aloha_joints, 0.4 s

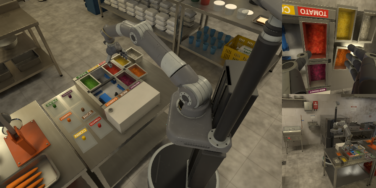R joints 38 65 -1 53 -28 67 73, 621 -507 983, -3 -17 -98, -57 -80 16, 112, tips 0 -69 176, 30 67 178, 0 67 178, -30 67 178. Torso joints 890. Base. Camera 143 606 1929, 18 -64 -75, -98 -21 -5
[0.669, 1.130, -0.019, 0.932, -0.487, 1.177, 1.269, 0.74, 0.000, -0.069, 0.176, 0.030, 0.067, 0.178, 0.000, 0.067, 0.178, -0.030, 0.067, 0.178, 0.890, 0.000, 0.000, 0.000]

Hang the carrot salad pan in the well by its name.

[0.859, 1.053, 0.014, 1.099, -0.393, 1.128, 1.139, 0.74, 0.000, -0.069, 0.175, 0.030, 0.067, 0.178, 0.000, 0.066, 0.178, -0.030, 0.067, 0.178, 0.890, 0.000, 0.000, 0.000]
